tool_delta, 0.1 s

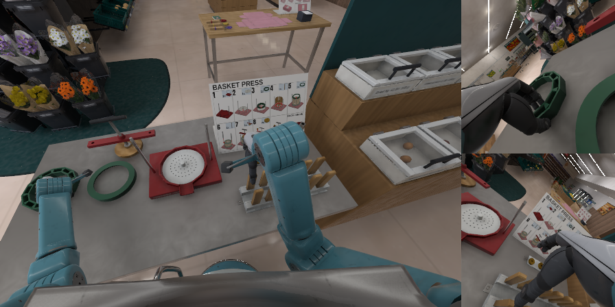R 57 403 274, 0 100 0, -5 0 100, 96, tips 15 -12 123, 24 105 124, 6 106 125. L -631 601 269, -24 97 8, 91 25 -32, 29, tips 15 -24 124, 24 -68 126, 6 -69 126. Base. Head -3 53. Camera 624, 0 80 60, 100 0 0

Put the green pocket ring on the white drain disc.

R500500500t500500500i499500500m499500500 L500502504500500500492t500496500i500506500m500505500
